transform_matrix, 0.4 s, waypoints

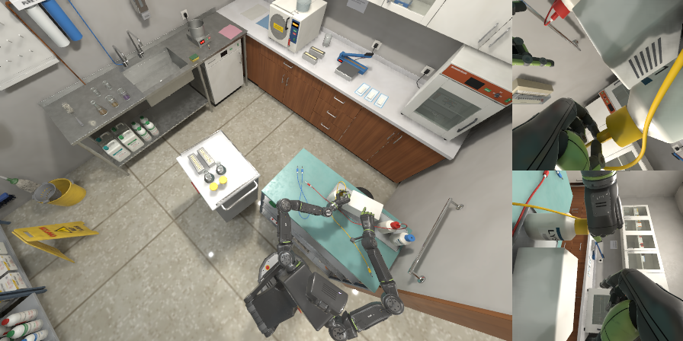R 636 90 211, 80 -9 -60, 28 93 23, 71, tips 15 -12 123, 15 104 124, 7 43 74, -10 40 66, -21 39 60. L 648 316 208, 79 62 3, -61 78 -10, 0, tips 14 -38 106, 19 -54 109, 7 -45 62, -10 -43 56, -22 -42 51. Base. Camera -116 341 1513, 24 32 -91, 81 -59 1
right matrix: -0.535 0.276 0.799 0.636 0.349 0.933 -0.089 0.090 -0.770 0.231 -0.595 0.211; gripper: 0.071; thumb: 0.015 -0.012 0.123; index: 0.015 0.104 0.124; middle: 0.007 0.043 0.074; ring: -0.010 0.040 0.066; little: -0.021 0.039 0.060
left matrix: 0.090 -0.613 0.785 0.648 -0.062 0.783 0.619 0.316 -0.994 -0.104 0.032 0.208; gripper: 0.000; thumb: 0.014 -0.038 0.106; index: 0.019 -0.054 0.109; middle: 0.007 -0.045 0.062; ring: -0.010 -0.043 0.056; little: -0.022 -0.042 0.051
base: 0.000 0.000 0.000

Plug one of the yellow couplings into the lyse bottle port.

right matrix: -0.537 0.277 0.797 0.638 0.348 0.933 -0.090 0.091 -0.769 0.229 -0.597 0.210; index: 0.016 0.106 0.123; ring: -0.010 0.041 0.065; little: -0.021 0.039 0.059
left matrix: 0.066 -0.614 0.786 0.650 -0.061 0.784 0.618 0.317 -0.996 -0.089 0.014 0.203; thumb: 0.020 -0.051 0.098; index: 0.022 -0.039 0.099; ring: -0.011 -0.044 0.056
